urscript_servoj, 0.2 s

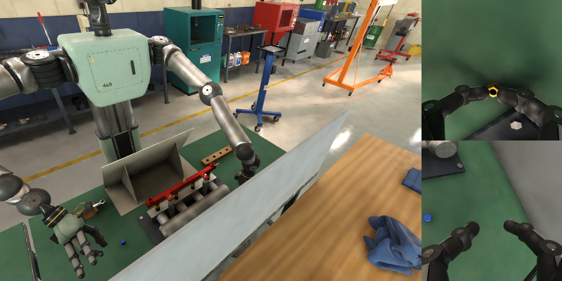R joints 81 76 -117 109 -8 -7 125, 578 -315 141, 64 39 -66, 77 -38 51, 30, tips 0 -25 144, 23 102 129, 0 23 146, -23 101 131. L joints 77 9 -134 28 -59 29 -109, 649 299 6, -8 10 -99, 63 -77 -12, 8, tips 0 15 129, 23 -103 129, 0 -10 131, -23 -103 129. Torso joints 872. Base. Camera 1022 -284 833, -58 54 -61, 65 76 5
servoj([1.4137, 1.3211, -2.0383, 1.9004, -0.1318, -0.1254, 2.1869]) # right
rq_move(195) # right
set_thumb([0.000, -0.025, 0.144]) # right
set_index([0.023, 0.102, 0.129]) # right
set_middle([0.000, 0.023, 0.146]) # right
set_ring([-0.023, 0.101, 0.131]) # right
servoj([1.3448, 0.1655, -2.3433, 0.4968, -1.0363, 0.5049, -1.9035]) # left
rq_move(239) # left
set_thumb([0.000, 0.015, 0.129]) # left
set_index([0.023, -0.103, 0.129]) # left
set_middle([0.000, -0.010, 0.131]) # left
set_ring([-0.023, -0.103, 0.129]) # left
set_torso([0.872])
set_base([0.000, 0.000, 0.0000])

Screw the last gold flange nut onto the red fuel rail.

rq_move(193) # right
set_thumb([0.000, -0.026, 0.144]) # right
set_ring([-0.023, 0.103, 0.128]) # right
servoj([1.3425, 0.1636, -2.3460, 0.4927, -1.0347, 0.5084, -1.9035]) # left
rq_move(255) # left
set_thumb([0.000, 0.011, 0.127]) # left
set_index([0.023, -0.100, 0.132]) # left
set_middle([0.000, -0.003, 0.128]) # left
set_ring([-0.023, -0.098, 0.134]) # left
set_base([0.000, 0.000, 0.0002])
